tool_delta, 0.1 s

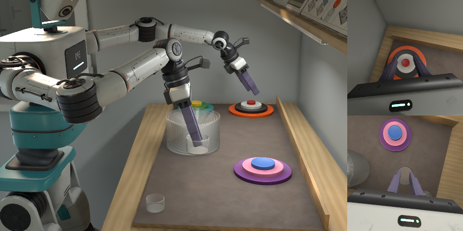R 55 455 1148, 29 96 -2, -5 0 -100, 30. L 317 496 1798, 54 83 15, 28 0 -96, 56. Base. Camera 603, -1 32 95, 100 2 0

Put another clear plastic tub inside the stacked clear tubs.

R504452481502500492503 L500500500 B500500500
